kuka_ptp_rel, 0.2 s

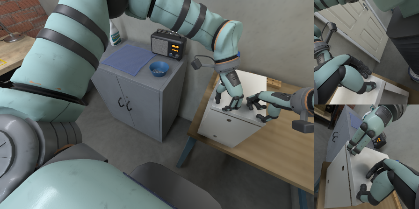R joints 120 71 -116 126 90 -34 49, 420 -124 224, 0 0 -100, 71 70 0, 9, tips 14 24 90, 15 55 91, 5 37 62. L joints 116 39 -107 92 -37 60 86, 400 -25 234, 1 0 -100, 50 87 1, 18, tips 12 -24 104, 17 -54 105, 3 -54 105. Torso joints 320. Base. Head 29 50. Camera 85 37 562, 52 31 -79, 48 -88 -3

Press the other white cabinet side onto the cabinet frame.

R: PTP_REL {A1 -0.76, A2 -0.35, A3 -0.03, A4 -0.10, A5 -1.43, A6 0.34, A7 0.82}
R: GRIP(9.2)
L: PTP_REL {A1 -0.57, A2 -0.34, A3 -0.13, A4 -0.23, A5 -0.08, A6 -0.41, A7 -0.15}
L: GRIP(18.1)
